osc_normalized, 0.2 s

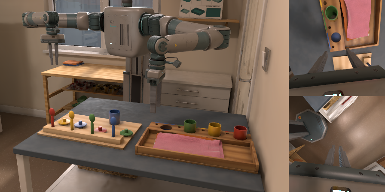R 416 -264 189, 1 0 -100, 87 -49 0, 16. L 524 511 114, 0 0 -100, 95 31 0, 74. Base. Camera 1456 1061 505, -80 -52 -30, -55 83 3

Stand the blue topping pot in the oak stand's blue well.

[0.001, -0.002, -0.001, 0.000, 0.000, 0.000, 0.74, 0.075, -0.236, -0.001, 0.005, 0.004, -0.007, -0.16, 0.000, 0.000, 0.000]
